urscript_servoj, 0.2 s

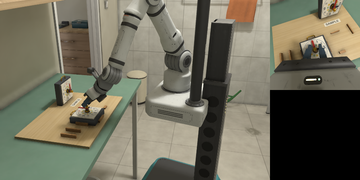R joints -68 29 123 -76 41 -43, 371 395 91, 67 -4 -74, -5 -100 0, 24. Torso joints 486. Camera -309 1289 626, 40 -83 -39, -90 -43 -1
servoj([-1.1885, 0.5091, 2.1450, -1.3278, 0.7104, -0.7466])
rq_move(200)
set_torso([0.486])

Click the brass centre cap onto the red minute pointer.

servoj([-1.1016, 0.4656, 2.0895, -0.9638, 0.5841, -1.1644])
